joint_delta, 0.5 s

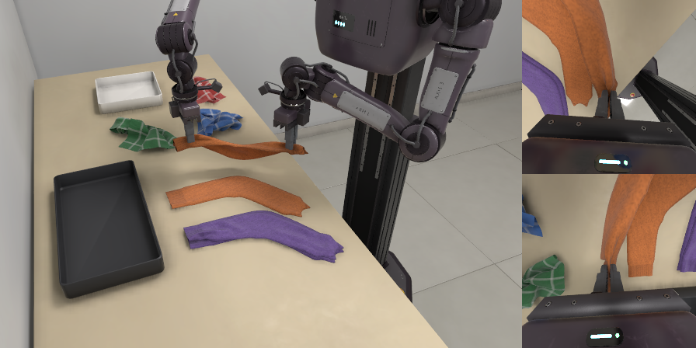R joints 84 68 -106 108 -70 -9 152, 400 -335 128, 1 1 -100, 41 91 1, 4. L joints 13 3 -79 109 38 -112 140, 228 -106 127, 1 0 -100, -99 -13 -1, 4. Torso joints 830. Base. Camera 1046 561 803, -58 -55 -60, -69 72 0

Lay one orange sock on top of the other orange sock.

R500504500502500500497501 L501498496498500499505501 B503502500
